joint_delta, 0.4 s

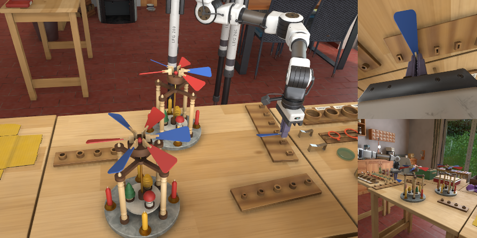R joints -64 92 97 80 90 85 67, 783 253 61, -1 6 -100, -99 -12 0, 3. Torso joints 656. Base. Camera 1594 -136 703, -80 2 -59, -1 100 5

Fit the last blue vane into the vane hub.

R509558450554444551362497
